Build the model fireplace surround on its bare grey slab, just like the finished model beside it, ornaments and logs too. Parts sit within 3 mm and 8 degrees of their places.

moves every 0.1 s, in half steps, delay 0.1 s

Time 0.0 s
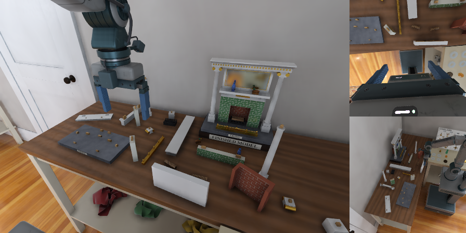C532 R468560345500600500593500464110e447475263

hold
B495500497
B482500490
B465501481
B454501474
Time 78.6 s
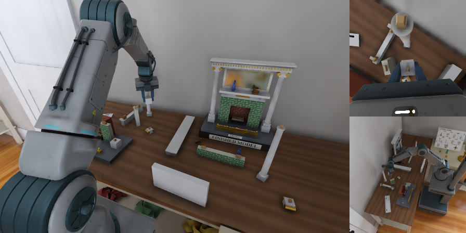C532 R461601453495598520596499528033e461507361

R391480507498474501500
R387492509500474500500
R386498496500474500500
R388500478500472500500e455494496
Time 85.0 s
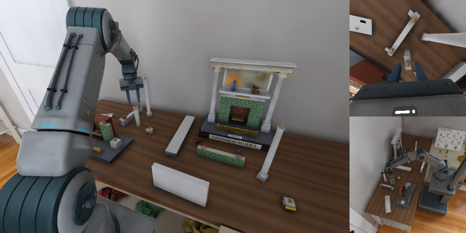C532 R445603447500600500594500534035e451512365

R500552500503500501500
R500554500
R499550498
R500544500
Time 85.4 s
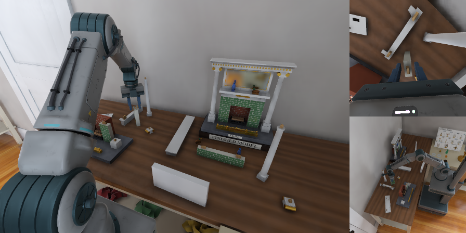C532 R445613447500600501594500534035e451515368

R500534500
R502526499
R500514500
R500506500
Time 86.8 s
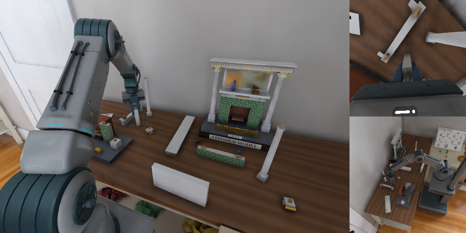C532 R445618447500600501594500534020e451518370

R467414481500482500500
R451406470500476500500
R445406464500474500500
R441412455498474501500
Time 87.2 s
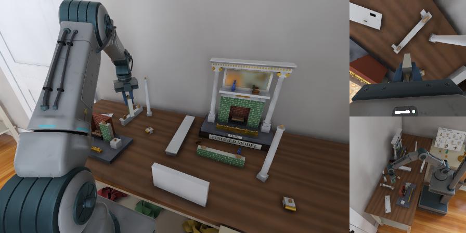C532 R438600442500600500588500547020e449509363

R443420443498476501500
R452438424500476500500
R459458409500474500500
R452478407498474501500
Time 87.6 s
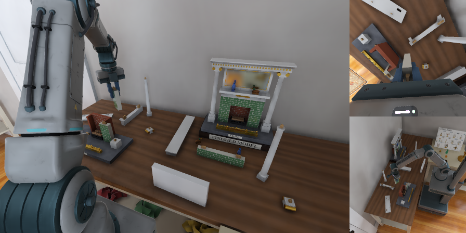C532 R427586429500600501579500562020e446497351

R437492418498476501500
R413500440497476499500
R396502462500474500500
R388508478500474500500
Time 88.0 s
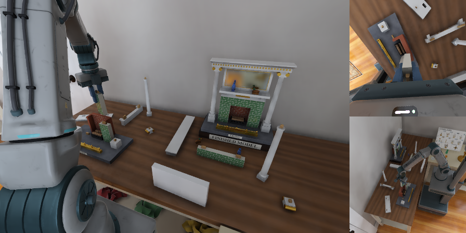C532 R413584414500600500566500575020e443489340

R390520488500474500500
R402544492500474500500
R420568493500474500500
R447586498500476500500
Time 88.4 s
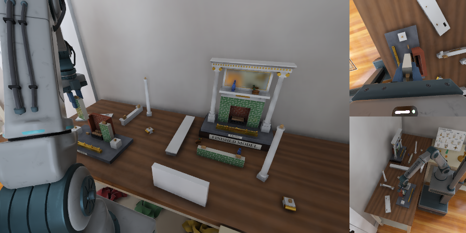C532 R391591411501600500551500586020e435493344

R470590499501478502500
R487578499501486502500
R497556497500492500500
R499528498
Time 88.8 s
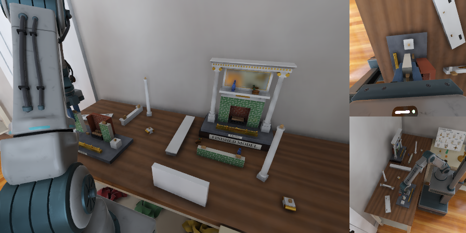C532 R386607411500600500540500592020e430500352

hold
hold
R502498499
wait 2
R509502518501500502500
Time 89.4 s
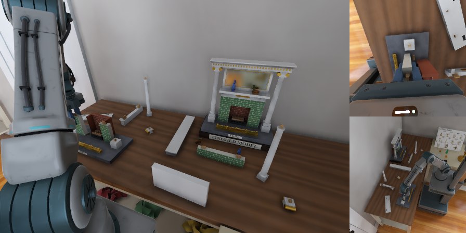C532 R386610411500600500539500592020e430501353

R515508533501500504500
R515514531
R507518517
R502514506
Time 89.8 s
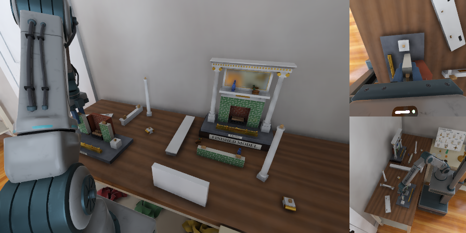C532 R388611416499600500539500592020e431504356

R501512502
R502512499
R500512500
R500510500
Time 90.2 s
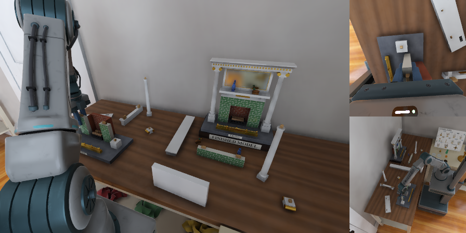C532 R388614416499600501539500592020e431505357

R500508500
hold
hold
R502504499498502501510
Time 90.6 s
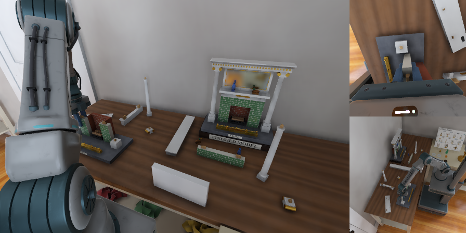C532 R388616416499600501539500592020e430506358

R502504499500502500508
R500504500500500500500
hold
R500494500
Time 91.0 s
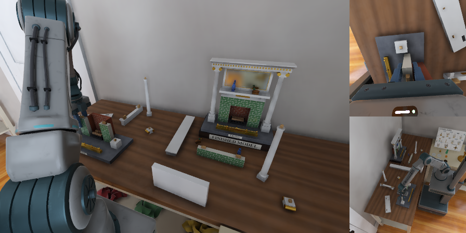C532 R388616416499600501540500592028e430506358

R502478499
R502456499
R500432500
R506420498
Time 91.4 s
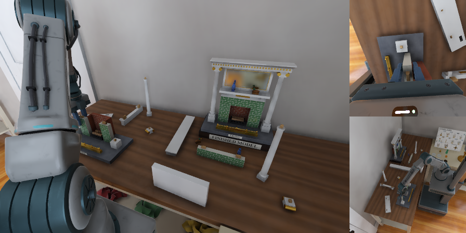C532 R388612416499600500540500592028e431504357

R531432492
R565456485
R592480478e542462464
R606494475500498500500e543464463
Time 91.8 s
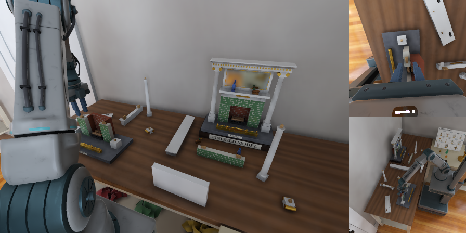C532 R394599415499600501539500592028e436497350

R611500470
R614500472
R612498472497498499500
R609500471
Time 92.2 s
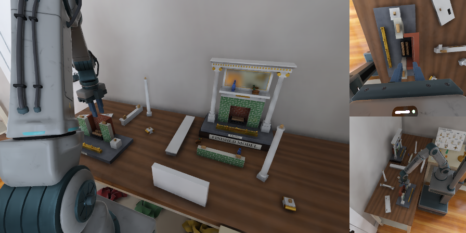C532 R417598410499600501539500592028e446490342

R611500470
R614500472500500500503
R612500472500498500500
R612502472
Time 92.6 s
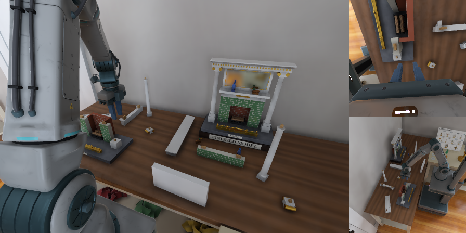C532 R439598404499600500538500593031e455486335

R612502472
R612504472499498498504
R611506470
R609510471
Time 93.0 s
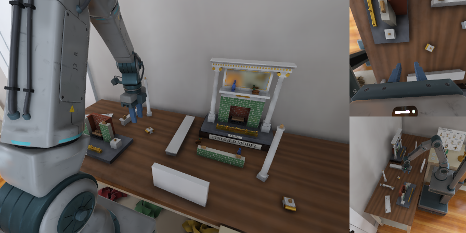C532 R462599399499600500536500593035e462485330

R612512472
R612514472
R610516473500498500500
R610516473
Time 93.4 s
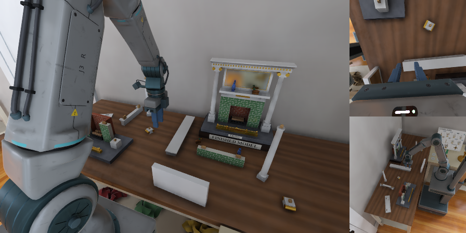C532 R485601393499600500536500593035e470485328

R610520473
R609524471499498498500
R607526472
R607528472
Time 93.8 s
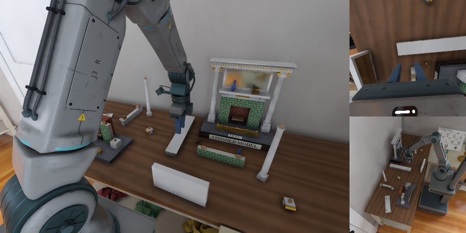C532 R508605388499600500535500594035e480488328

R608530474
R606534475500498500500
R600534475
R590534477
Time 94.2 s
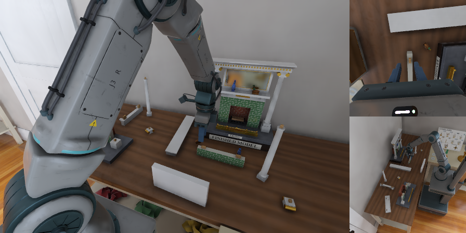C532 R530611382499600500534500594035e492494329

R571526482
R551520488
R527510493
hold
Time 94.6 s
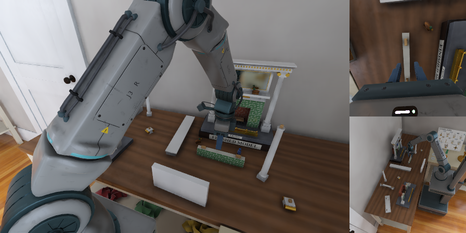C532 R545617379499600500533500594035e502501329

hold
hold
hold
R499522496502506499500
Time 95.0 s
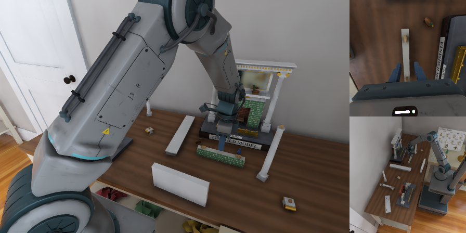C532 R546618378500600500533500594035e503501328

R497546493502512499500
R498560494
R497556499500504500500
R500546500
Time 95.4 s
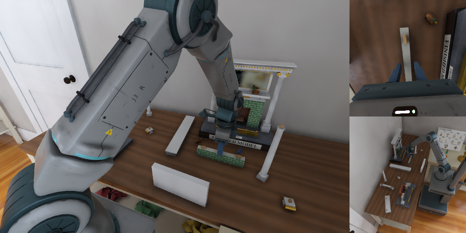C532 R546625377500600501538499592035e505504330

R499536498
R500522500
R500508500
hold
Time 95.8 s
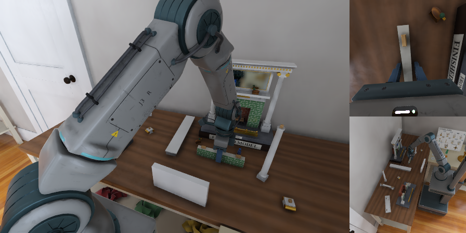C532 R546633377500600501539500592035e508508333

R500498500500500500465
hold
R500500500
hold
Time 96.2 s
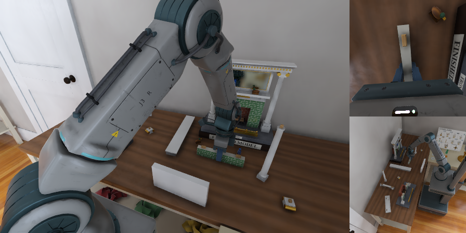C532 R546633377500600501539499592020e508508333

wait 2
R496478500
R488456503499500498500e471472497
R465436510
R438430516
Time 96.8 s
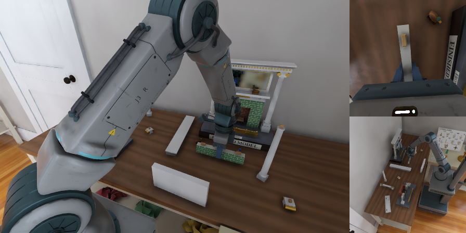C532 R544627377501600500539499592020e505506332

R420426521498500501500
R412426522
R409428526
R409432526
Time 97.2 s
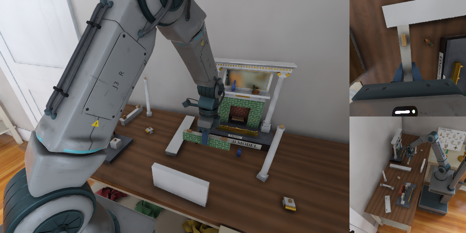C532 R528613382501600500539500592020e492495330

R405438527
R401444527
R397452528
R393462528
